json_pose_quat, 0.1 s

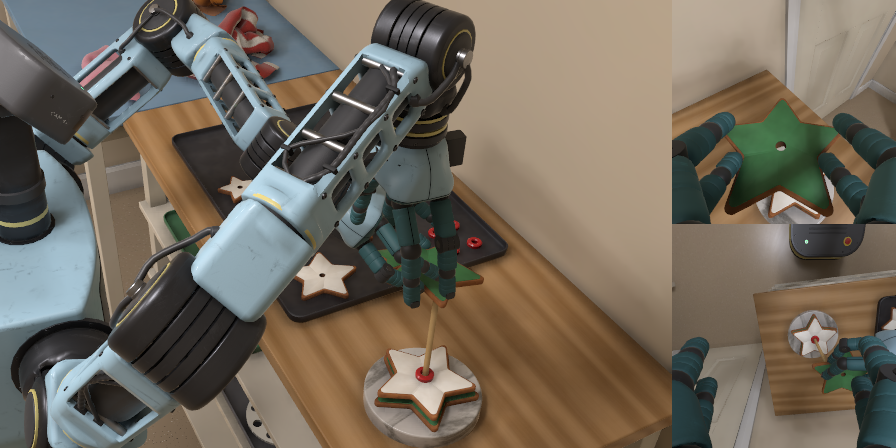R 399 -259 369, 0 0 -100, 0 100 0, 112, tips 19 -66 131, 19 66 131, -19 66 131, -19 -66 131. L 501 -140 238, 72 -45 -53, -53 -85 0, 75, tips 19 45 131, 19 -46 131, -19 -43 132, -19 37 131. Base. Camera 73 -852 912, 31 73 -61, 93 -37 4
{"right": {"position": [0.399, -0.259, 0.369], "rotation": [0.001, 0.000, -1.000, -0.001], "gripper": 0.112, "thumb": [0.019, -0.066, 0.131], "index": [0.019, 0.066, 0.131], "middle": [-0.019, 0.066, 0.131], "ring": [-0.019, -0.066, 0.131]}, "left": {"position": [0.501, -0.140, 0.238], "rotation": [0.132, 0.841, -0.243, 0.465], "gripper": 0.075, "thumb": [0.019, 0.045, 0.131], "index": [0.019, -0.046, 0.131], "middle": [-0.019, -0.043, 0.132], "ring": [-0.019, 0.037, 0.131]}, "base": [0.000, 0.000, 0.000]}

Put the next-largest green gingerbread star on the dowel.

{"right": {"position": [0.398, -0.259, 0.369]}, "left": {"position": [0.498, -0.165, 0.236], "rotation": [0.138, 0.839, -0.247, 0.465], "middle": [-0.019, -0.031, 0.131], "ring": [-0.019, 0.022, 0.129]}}
